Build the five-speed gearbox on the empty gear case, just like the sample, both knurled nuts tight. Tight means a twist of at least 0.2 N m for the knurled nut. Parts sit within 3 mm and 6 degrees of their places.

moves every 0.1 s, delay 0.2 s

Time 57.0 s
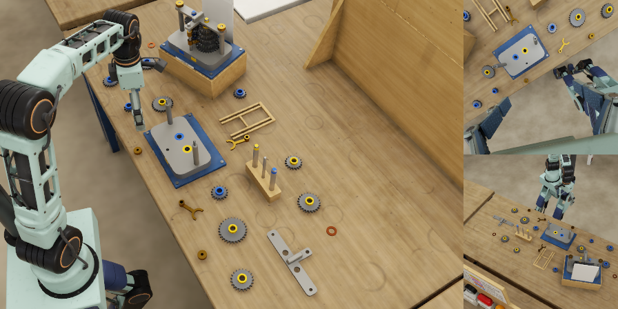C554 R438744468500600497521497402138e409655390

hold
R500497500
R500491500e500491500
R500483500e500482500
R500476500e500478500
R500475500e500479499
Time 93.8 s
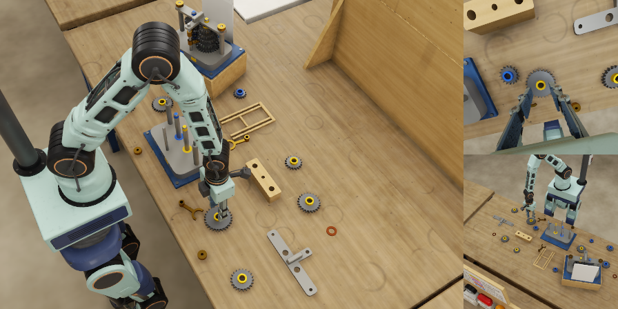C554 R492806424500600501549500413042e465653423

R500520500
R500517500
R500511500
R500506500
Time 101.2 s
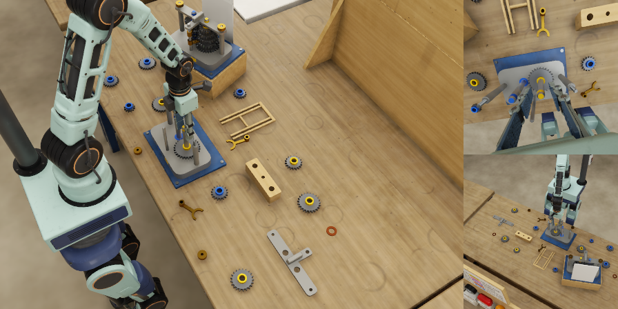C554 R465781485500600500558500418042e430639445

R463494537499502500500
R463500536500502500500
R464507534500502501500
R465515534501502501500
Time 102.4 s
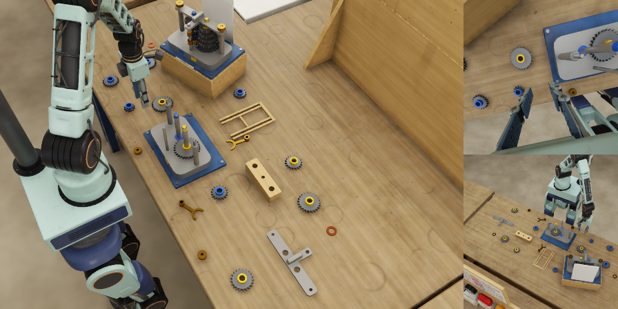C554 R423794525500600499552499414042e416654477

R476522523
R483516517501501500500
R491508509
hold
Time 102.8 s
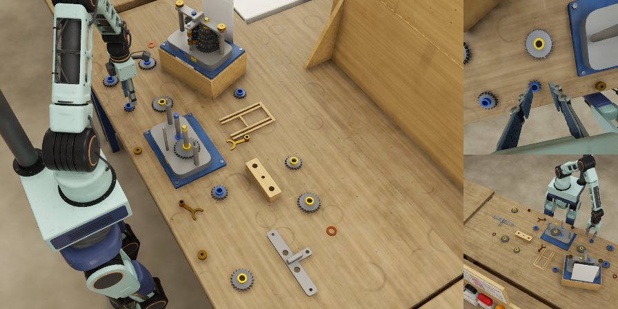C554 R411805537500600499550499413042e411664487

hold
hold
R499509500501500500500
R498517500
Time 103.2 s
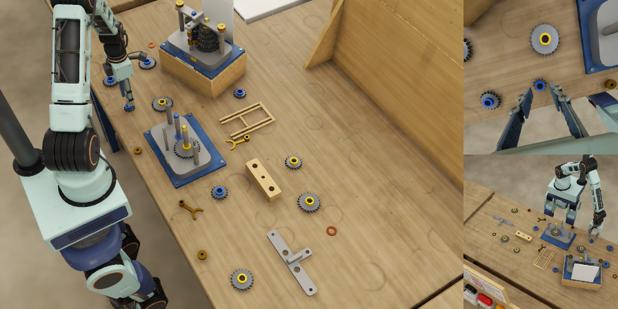C554 R410806538500600500550500413042e410665487

R498520500
R499517500
R500511500
R500505500
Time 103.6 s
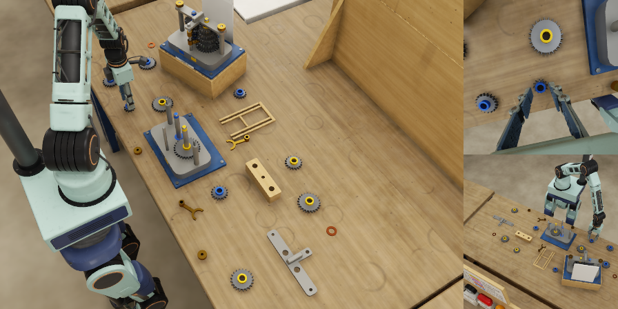C554 R409814538500600500550500413042e410669491

hold
hold
hold
R500500500500500500460
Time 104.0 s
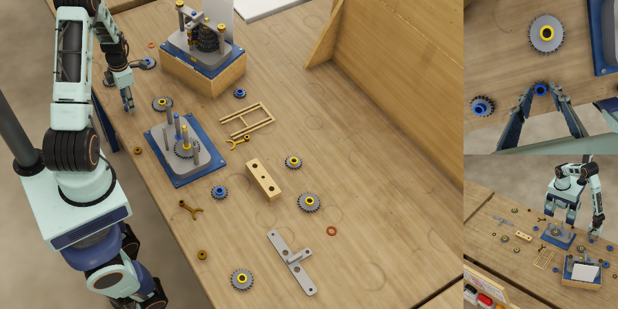C554 R409815538500600500550500413042e409670491

R500500500500500500460
R500500500500500500460
R500500500500500500466
hold
hold
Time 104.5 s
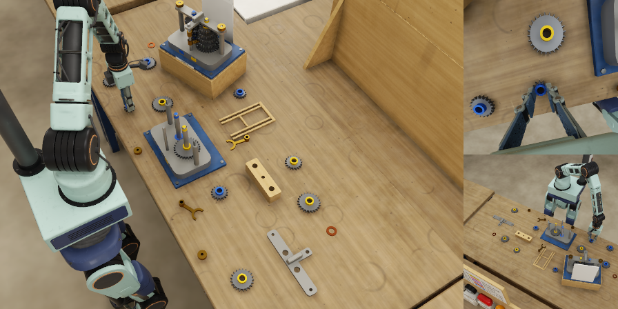C554 R409815538500600500550500413026e409670491

hold
hold
R503489499
R506476496
R515467490500499500500
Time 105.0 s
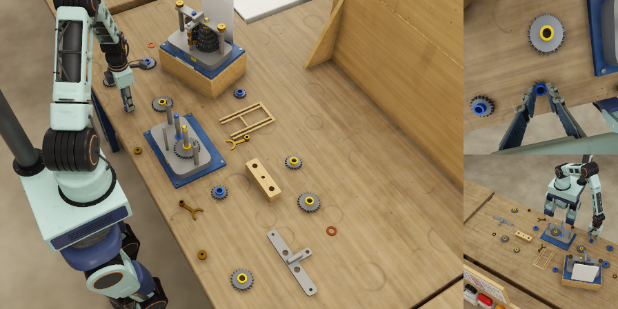C554 R410813538500600500550500413026e410669490

R523464484500498500500
R528464481499498501500
R529465480499498501500
R529464480499498500500
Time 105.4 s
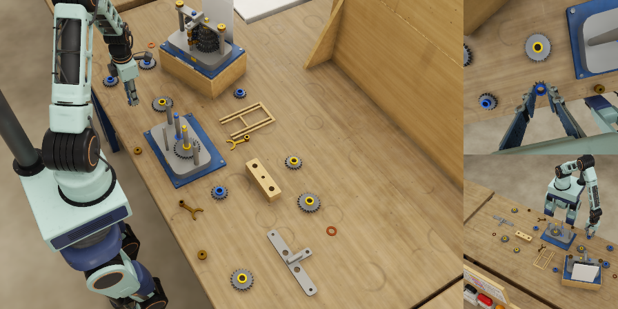C554 R420796531500600501552501414026e415657480

R529464480499498500500
R529465480499498500500
R530466480
R531470479499498500500
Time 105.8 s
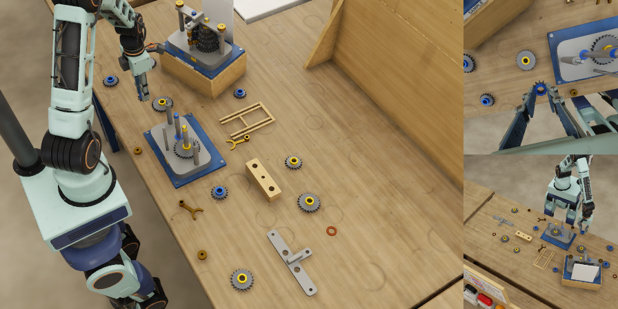C554 R433781522499600501554501416026e421647466

R533474477
R537483475500498500500
R537492475500497500500
R532498478
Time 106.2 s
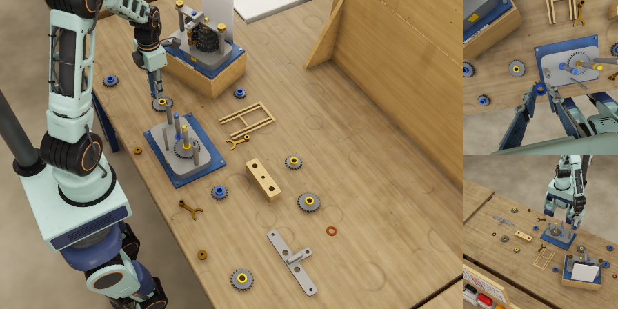C554 R448771512499600501557501418026e424641453

R523500484499498499500
R512500493
R504500498
hold
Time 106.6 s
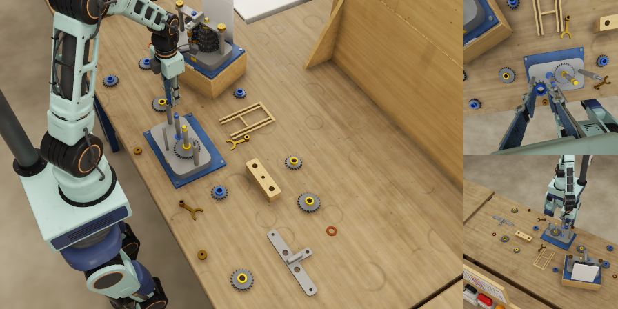C554 R456771506500600500559500419026e427640450

hold
R502502492
R504504483
R504504480
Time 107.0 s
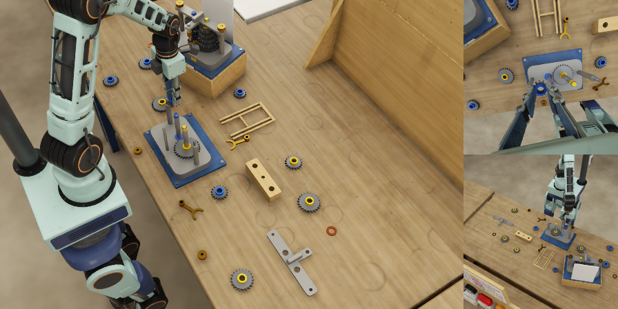C554 R457772504500600500559500419026e427640450

R503504483
R502505491
R501506497
R500508499
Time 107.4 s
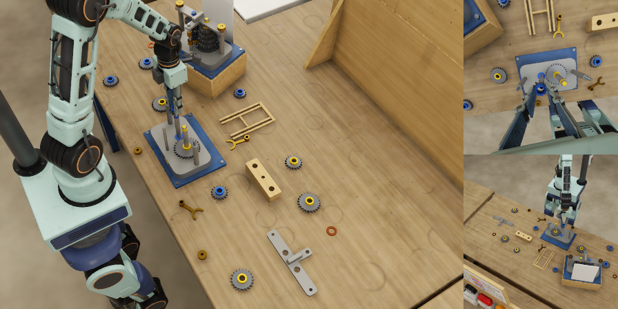C554 R458774498500600500559500419026e427639447

R500509500
R500516500
R500524500
R500530500
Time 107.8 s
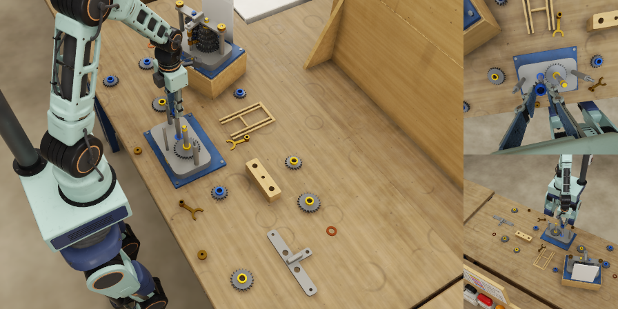C554 R458778498500600500559500419026e429641450

R500533500
R500535500
R500534500
R499529500
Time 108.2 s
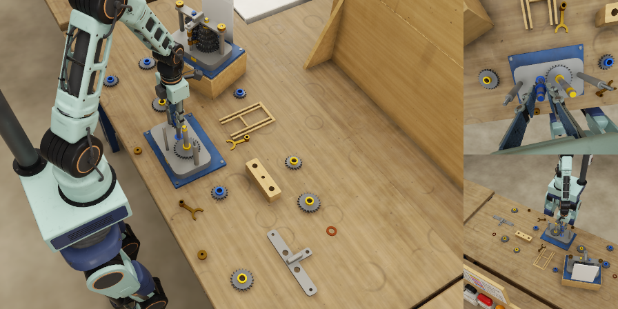C554 R458793498500600500559500419026e435647460

R500523500
R500517500
R500512500
R500507500
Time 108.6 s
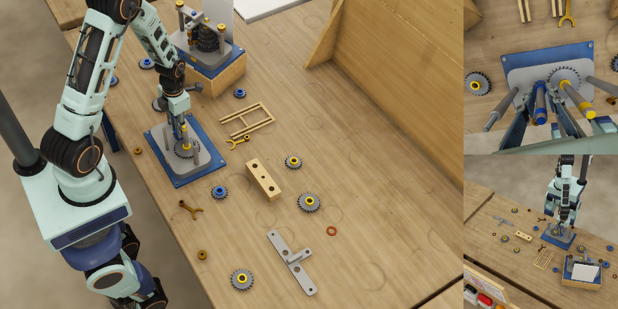C554 R458804498500600500559500419026e440654467

R500502500
hold
hold
R500502500500500500513
hold
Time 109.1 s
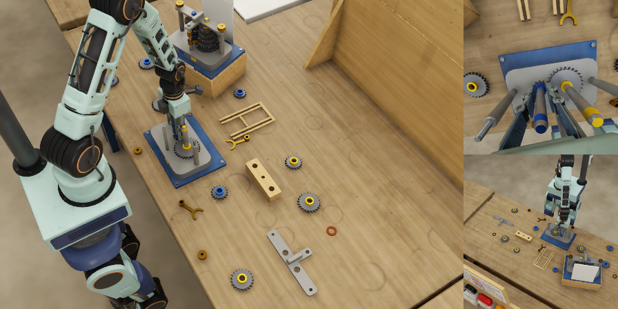C554 R458805498500600500559500419026e440655468

hold
hold
hold
hold
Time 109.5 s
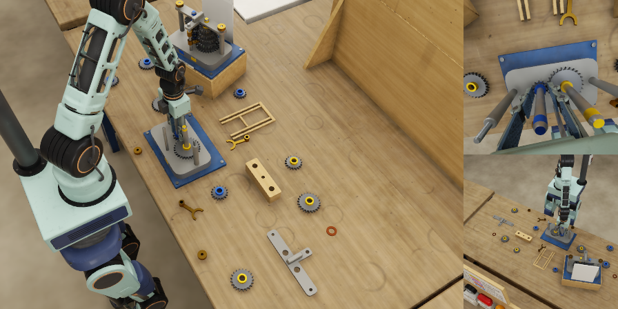C554 R458805498500600500559500419038e440655468

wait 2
R500487500500500500503
R500472500
R500458500
R500450500
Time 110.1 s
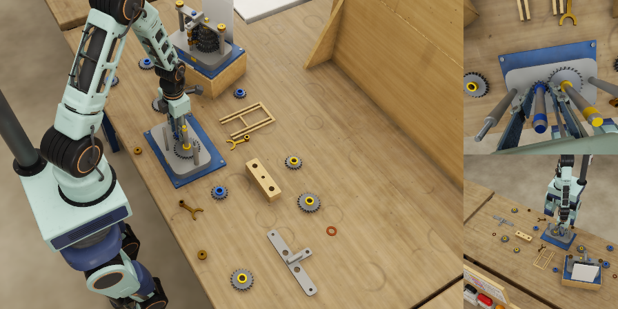C554 R458802498500600500559500419042e438651464

R499446502
R497450506500501501500
R491468523500502501500
R484487541499503500500
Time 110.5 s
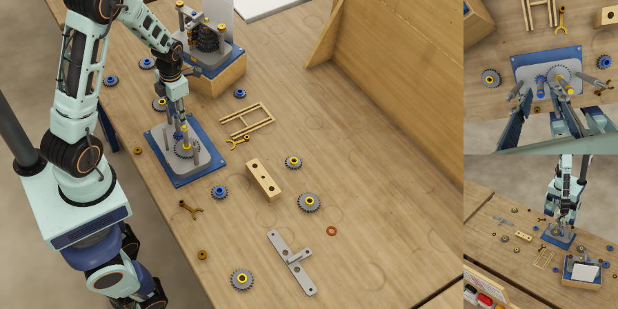C554 R458780498500600501559500419042e429640450

R480499551499503500500
R480503551500503500500
R481512546500503500500
R482523543500503500500
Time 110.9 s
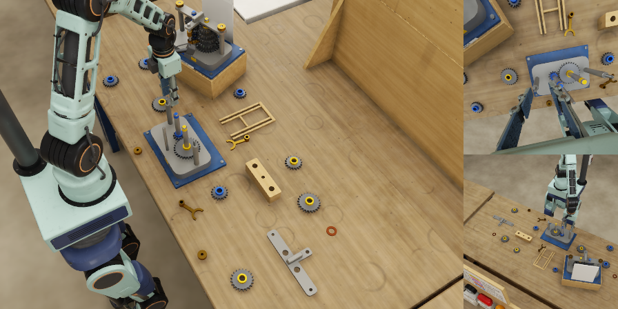C554 R451775516500600500555500417042e426644459

R485535537501503500500
R488543529501502500500
R490547523501502500500
R491546522
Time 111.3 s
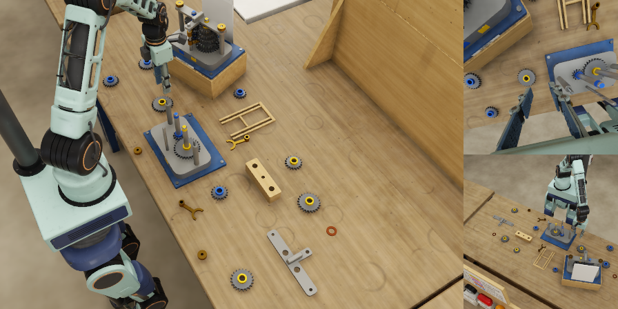C554 R444786533500600499551499414042e427656476

R493538518
R495527513501501500500
R498514506
R500505502
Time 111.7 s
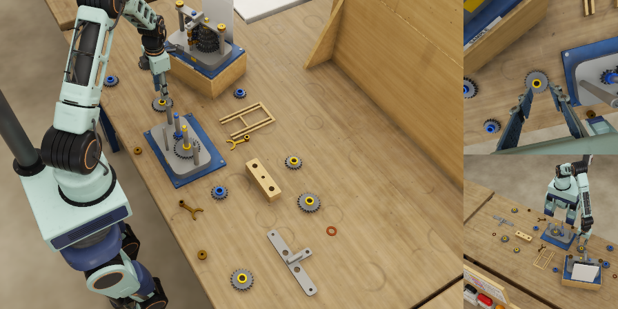C554 R440804542500600499550499413042e427668487

hold
R500499500501500500500
hold
hold
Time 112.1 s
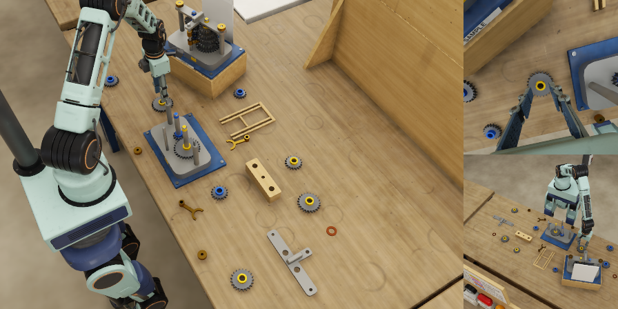C554 R440806543500600500549500413042e427669488

R499509500
R498518500
R499521500
R500517500
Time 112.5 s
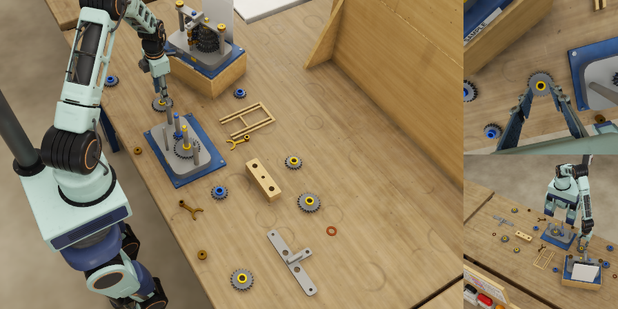C554 R439808543500600500549500413042e427671489

R500511500
R499505500
hold
hold
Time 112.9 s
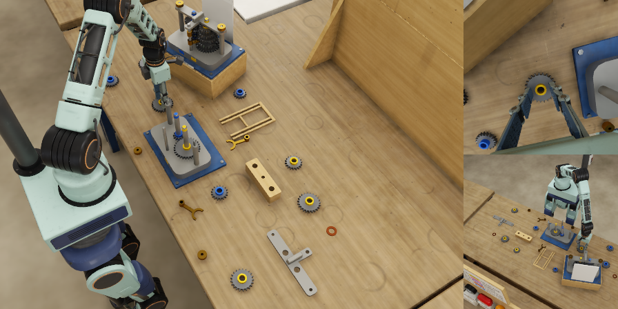C554 R439815543500600500549500413042e427674492

R500500500500500500460
R501500500500500500460
R500500500500500500460
R500500500500500500465
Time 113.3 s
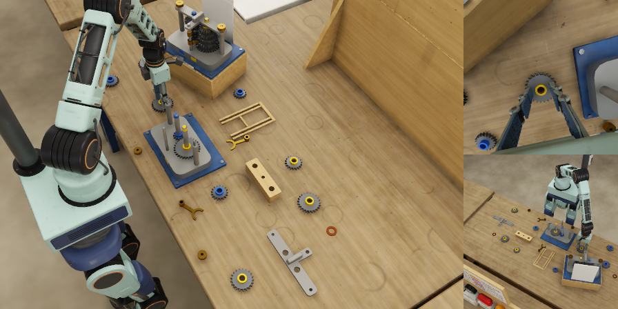C554 R439815543500600500549500413029e427674492

hold
hold
hold
hold
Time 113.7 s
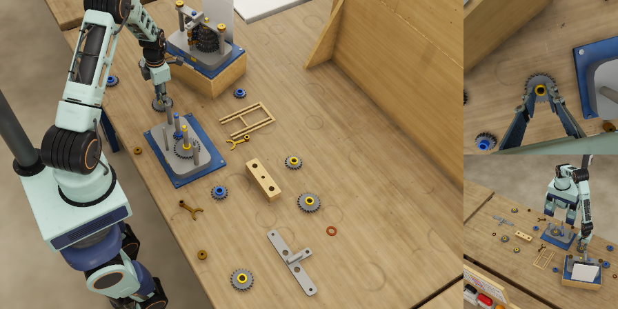C554 R439815543500600500549500413026e427674492

R500488499
R502475496
R505461491
R508454485500499500500
R510450484
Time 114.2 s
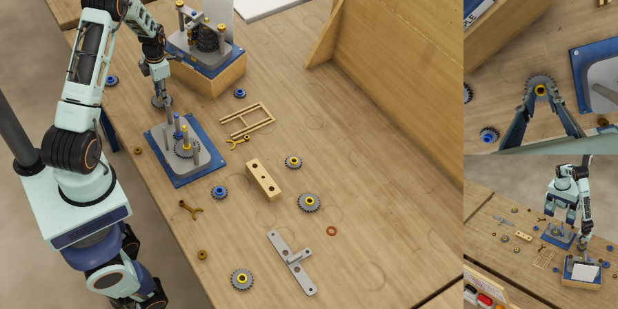C554 R440803540500600501550501413026e427667487

R510452482499499500500
R509454481
R511454480499499500500
R513460473499498501500
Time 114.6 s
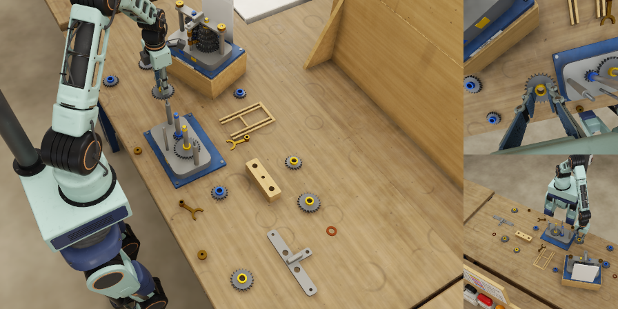C554 R444785533500600501551500414026e426653473

R517468466500498501500
R521481460500498500500
R523492457499497500500
R524498455499497500500
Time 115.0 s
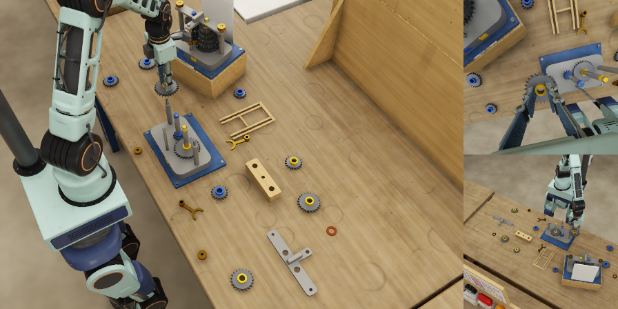C554 R451772519500600501553501415026e426643458

R523499457
R518499465499498500500
R512500475
R507500487
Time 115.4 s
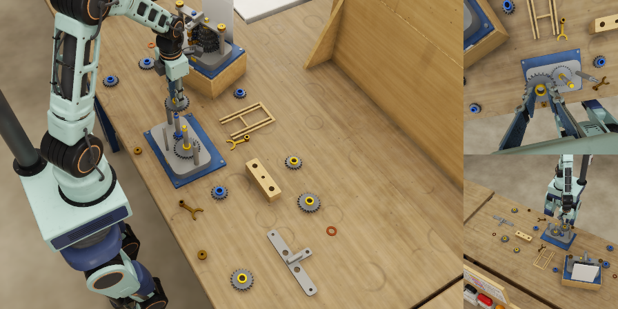C554 R461771501500600501556501417026e428640448

hold
hold
hold
R502500492
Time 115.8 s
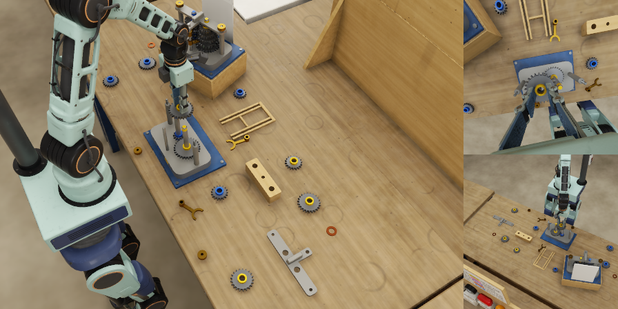C554 R463771498500600500557500418026e428639447

R504501483
R505501477501500500500
R505502475
R505502478
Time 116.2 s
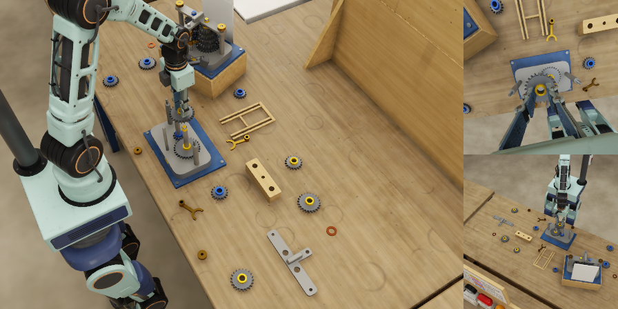C554 R464772492500600500557500418026e428638444

R504501484
R502503492
R500505497
R500507499
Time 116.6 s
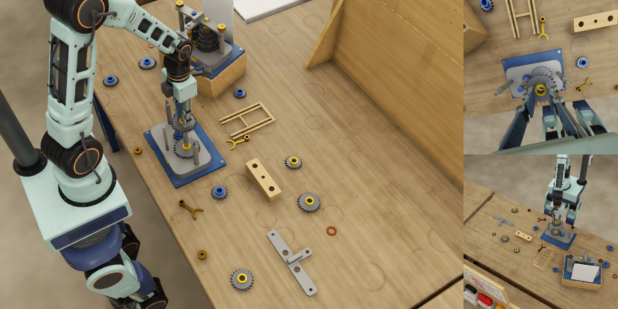C554 R466774485500600500557501418026e428637441

R500509500
R500517500
R499526500
R500533500
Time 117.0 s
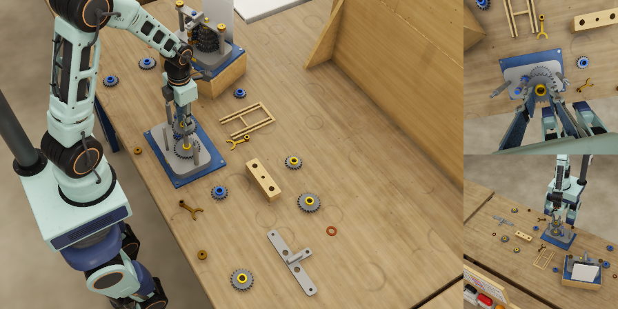C554 R466780485500600500557500418026e431639444

R500534500
R500531500
R500527500
R500521500
